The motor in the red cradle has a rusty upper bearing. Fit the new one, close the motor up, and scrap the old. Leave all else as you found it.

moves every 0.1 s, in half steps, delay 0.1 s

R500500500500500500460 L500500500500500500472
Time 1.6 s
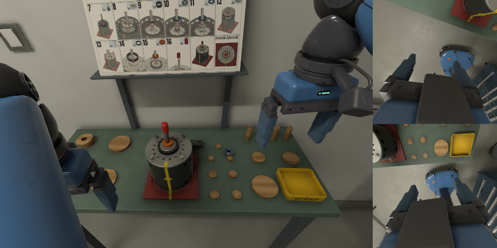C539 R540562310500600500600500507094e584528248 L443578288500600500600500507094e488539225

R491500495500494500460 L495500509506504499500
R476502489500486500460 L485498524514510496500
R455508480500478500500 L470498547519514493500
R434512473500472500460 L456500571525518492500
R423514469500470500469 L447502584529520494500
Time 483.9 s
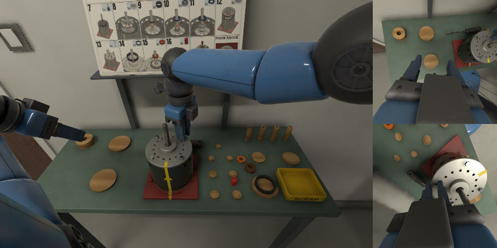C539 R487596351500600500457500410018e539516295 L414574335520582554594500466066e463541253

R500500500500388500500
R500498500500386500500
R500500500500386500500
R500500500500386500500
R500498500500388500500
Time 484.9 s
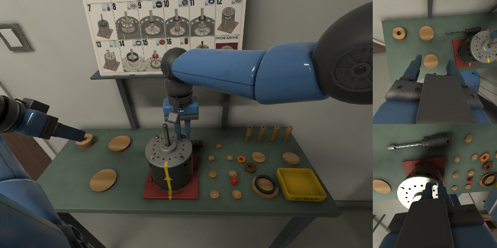C539 R487596351500600500599500515018e539516295 L414574335520582554594500466066e463541253

R502498500500386500500
R500498500500386500500
R500500500500388500500
R500500500500388500500
R500500500500386500500
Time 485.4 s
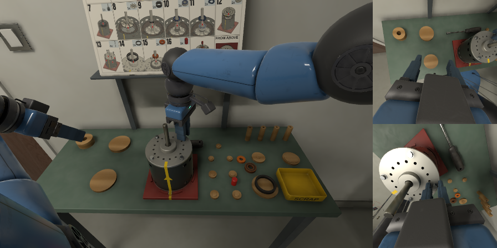C539 R487596351500600500533500594018e539516295 L414574335520582554594500466066e463541253

R500498500500386500500
R500498500500388500500
R502500500500388500500
R502500500502386500500
R500500498502386500500
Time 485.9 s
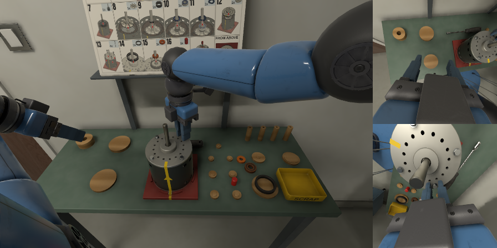C539 R487596351500600500432500573018e539516295 L414574335520582554594500466066e463541253

R500500498500394500482
R500500500500436500500
R500498500500478500500
R500498500
hold
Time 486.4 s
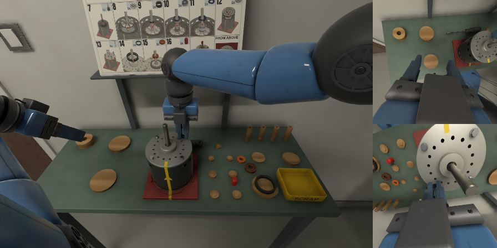C539 R487596351500600500400500508009e539516295 L414574335520582554594500466066e463541253

hold
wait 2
R500498500500550500500
R500498500500598500500
R500498500500610500500
R502498500500612500500
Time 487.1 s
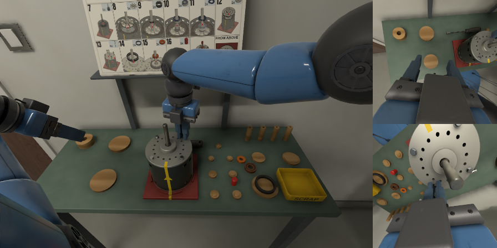C539 R487596351500600500410500544009e539516295 L414574335520582554594500466066e463541253

R502498500500614500500
R502498500500614500500
R502498500500614500500
R502498500500612500500
R502498500500614500500
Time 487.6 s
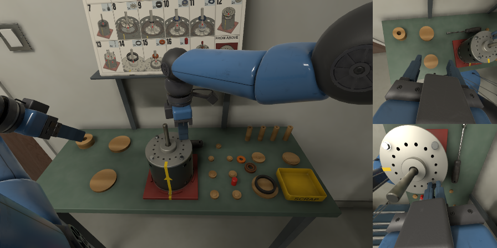C539 R487596351500600500497500600009e539516295 L414574335520582554594500466066e463541253

R502498500500614500500
R502498500500612500500
R502498500500612500500
R502498500500614500500
R502498500500614500500
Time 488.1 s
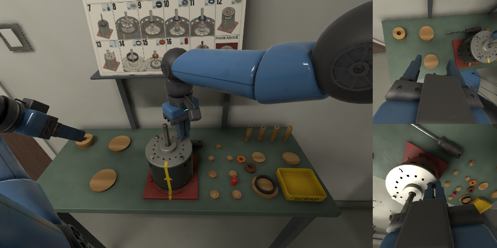C539 R487596351500600500587500549009e539516295 L414574335520582554594500466066e463541253

R502498498500612500500
R500498498500614500500
R500498498500614500500
R500498500500612500500
R500498500500612500500
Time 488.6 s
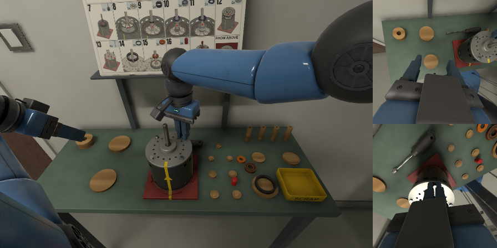C539 R487596351500600500583500445009e539516295 L414574335520582554594500466066e463541253

R500498500500614500500
R500498500500614500500
R500498500500614500500
R500498500500614500500
R500498500500604500515
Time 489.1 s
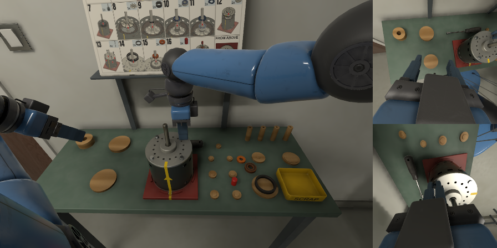C539 R487596351500600500501500400009e539516295 L414574335520582554594500466066e463541253

R500498500500564500509
R500498500500522500500
hold
hold
hold
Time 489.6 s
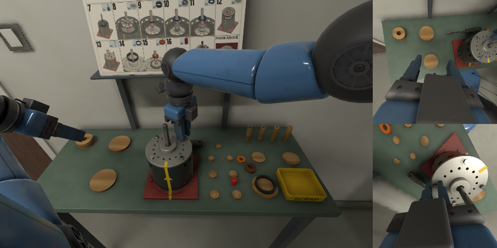C539 R487596351500600500442500418024e539516295 L414574335520582554594500466066e463541253

R502500498500492500500
R502500498500452500500
R500500500500408500500
R500500500500390500500
R500500500500388500500
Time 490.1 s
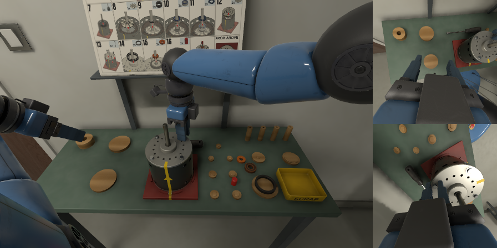C539 R487596351500600500476500403018e539516295 L414574335520582554594500466066e463541253

R500500500500386500500
R500498500500386500500
R500498500500388500500
R500500498500388500500
R500500498500386500500
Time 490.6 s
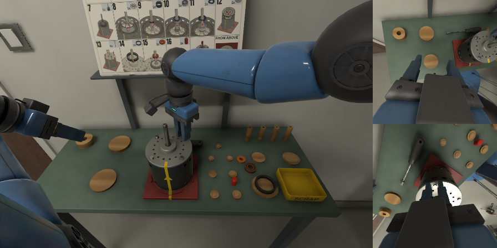C539 R487596351500600500574500433018e539516295 L414574335520582554594500466066e463541253

R502500500500386500500
R502500500500386500500
R500500500500388500500
R500498500500388500500
R500498500500386500500
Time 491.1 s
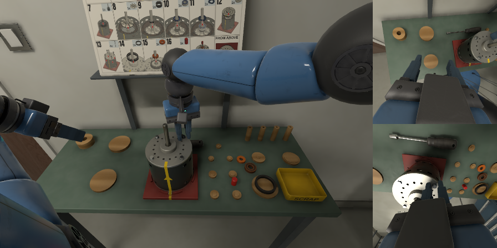C539 R487596351500600500594500535018e539516295 L414574335520582554594500466066e463541253

R500500500500386500500
R500500500500388500500
R500500500500388500500
R500500500500386500500
R500498500500386500500
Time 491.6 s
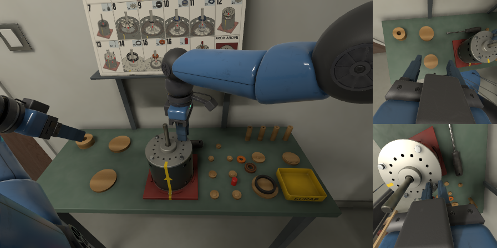C539 R487596351500600500512500599018e539516295 L414574335520582554594500466066e463541253

R500498500500386500500
R500498500502386500500
R502500500502388500500
R502500498500388500500
R500500500500394500482
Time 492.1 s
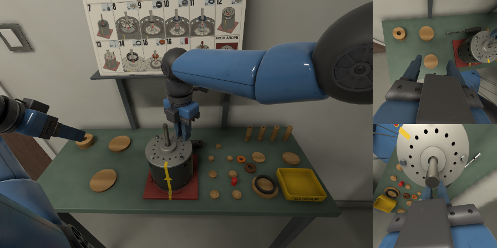C539 R487596351500600500417500556018e539516295 L414574335520582554594500466066e463541253

R500500500500434500500
hold
hold
hold
hold
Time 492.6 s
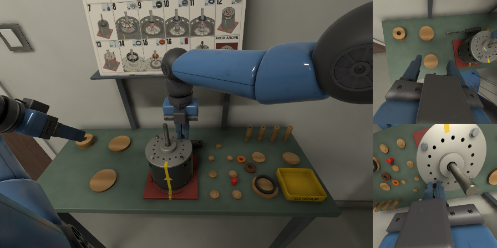C539 R487596351500600500400500509009e539516295 L414574335520582554594500466066e463541253

hold
hold
R500500500500546500500
R500500500500592500500
R500500500500608500500
R500500500500608500500
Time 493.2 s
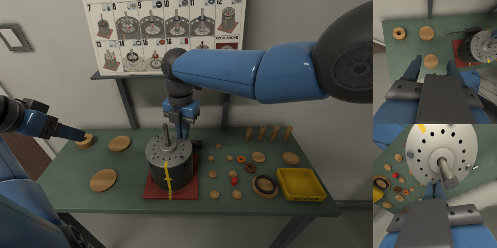C539 R487596351500600500414500552009e539516295 L414574335520582554594500466066e463541253

R500500500500610500500
R500500500500610500500
R500500500500608500500
R500500500500608500500
R500500500500610500500
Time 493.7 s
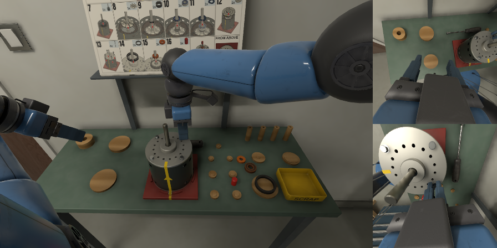C539 R487596351500600500502500600009e539516295 L414574335520582554594500466066e463541253

R500500500500610500500
R500500500500608500500
R500500500500608500500
R500500500500610500500
R500500500500602500500
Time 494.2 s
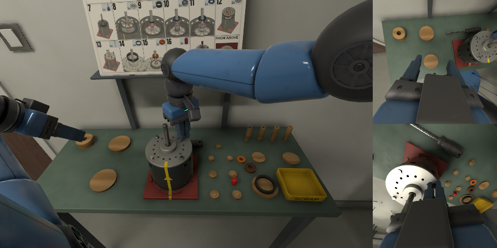C539 R487596351500600500588500548009e539516295 L414574335520582554594500466066e463541253

R500500500500564500500
hold
hold
hold
R500500498500530500500
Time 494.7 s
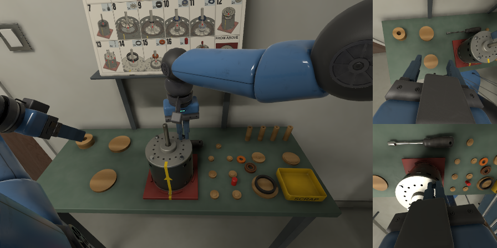C539 R487596351500600500599500512009e539516295 L414574335520582554594500466066e463541253

R500500498500556500500
R500500500500540500500
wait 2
R500500500500502500515
R500500500500502500512
hold
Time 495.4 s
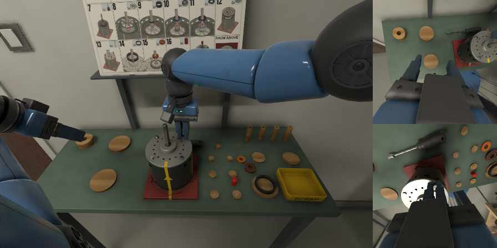C539 R487596351500600500599500486010e539516295 L414574335520582554594500466066e463541253

hold
hold
hold
hold
hold
R502480500502498500540
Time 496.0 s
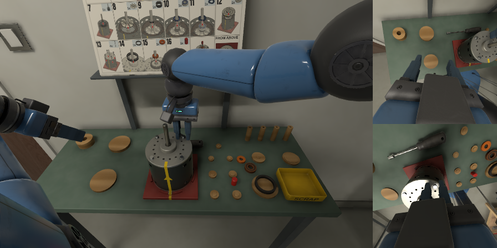C539 R487596351500600500599500485022e539516295 L414574335520582554594500466066e463541253

R504462497502496500540
R517458492500486500540
R536466485498472500540
R561482475498460500533
R580500466500454500500
